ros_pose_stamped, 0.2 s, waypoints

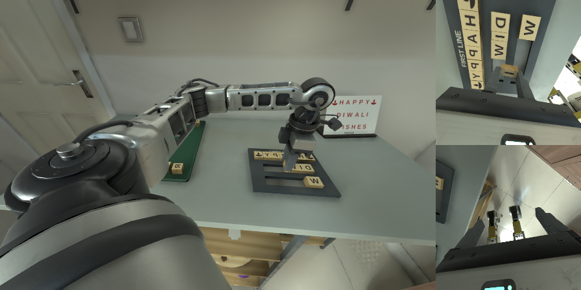R 387 -116 184, 0 0 -100, 0 -100 0, 110. L 462 192 74, 0 0 -100, -76 -65 0, 33. Base. Head 52 37. Camera 94 68 388, 49 63 -61, 79 -62 0
right_pose: {position: {x: 0.3866, y: -0.1155, z: 0.1843}, orientation: {x: 1.000, y: -0.001, z: 0.000, w: 0.000}}
right_gripper: {position: 0.1100}
left_pose: {position: {x: 0.4618, y: 0.1922, z: 0.0739}, orientation: {x: -0.909, y: 0.416, z: 0.001, w: 0.002}}
left_gripper: {position: 0.0329}
base: {forward: 0.0000, left: 0.0000, turn_left: 0.000}
head: {pan: 0.907, tilt: 0.651}

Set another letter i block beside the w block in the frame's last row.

right_pose: {position: {x: 0.3865, y: -0.1157, z: 0.1841}, orientation: {x: 1.000, y: -0.002, z: 0.000, w: 0.000}}
left_pose: {position: {x: 0.4740, y: 0.1509, z: 0.0689}, orientation: {x: -0.925, y: 0.380, z: 0.001, w: 0.002}}
left_gripper: {position: 0.0199}
